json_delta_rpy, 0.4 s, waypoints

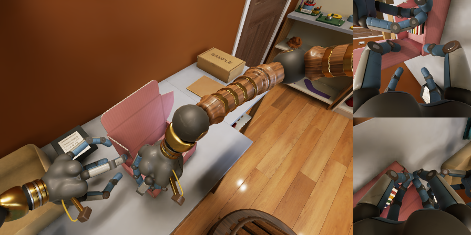R 570 179 97, 22 45 -86, 91 23 35, 4, tips 0 -8 175, 15 0 179, 0 15 179, -18 -2 180. L 688 210 136, 5 -85 -53, -73 34 -60, 87, tips 0 54 179, 53 0 179, 0 -53 179, -54 0 179. Base. Camera 379 229 623, 44 -46 -77, -73 -68 -1

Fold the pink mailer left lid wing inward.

{"right": {"position": {"x": 0.9, "y": 1.3, "z": -13.6}, "rotation": {"roll": -0.4, "pitch": 0.1, "yaw": -0.1}, "grip": 0.19, "thumb": {"thumb_x": 0.0, "thumb_y": -34.7, "thumb_z": 14.2}, "index": {"index_x": -0.4, "index_y": -0.4, "index_z": -0.2}, "middle": {"middle_x": -0.1, "middle_y": 0.1, "middle_z": 0.4}, "ring": {"ring_x": 2.0, "ring_y": 1.7, "ring_z": -0.9}}, "left": {"position": {"x": 1.1, "y": -6.0, "z": 1.0}, "rotation": {"roll": -0.1, "pitch": 0.1, "yaw": 0.0}, "grip": 0.40, "thumb": {"thumb_x": 0.0, "thumb_y": -6.0, "thumb_z": 0.0}, "index": {"index_x": -4.9, "index_y": 0.0, "index_z": 0.1}, "middle": {"middle_x": 0.0, "middle_y": 5.0, "middle_z": 0.0}, "ring": {"ring_x": 5.0, "ring_y": 0.0, "ring_z": 0.0}}}
